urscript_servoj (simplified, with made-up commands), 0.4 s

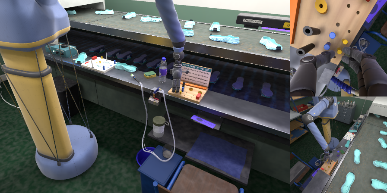R joints 62 94 -118 83 -38 5 -108, 267 -932 800, -6 -3 -100, -98 -18 7, 20, tips 0 -22 176, 15 21 178, -15 20 178. Torso joints 914. Base. Camera -1011 -1080 1562, 80 24 -55, 30 -96 1
servoj([1.0838, 1.6346, -2.0572, 1.4527, -0.6606, 0.0872, -1.8796])
rq_move(222)
set_thumb([0.000, -0.022, 0.176])
set_index([0.015, 0.021, 0.178])
set_middle([-0.015, 0.020, 0.178])
set_torso([0.914])
set_base([0.000, 0.000, 0.0000])

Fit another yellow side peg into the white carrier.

servoj([1.0794, 1.6313, -2.0610, 1.4519, -0.6494, 0.0866, -1.8765])
rq_move(221)
set_thumb([0.000, -0.021, 0.177])
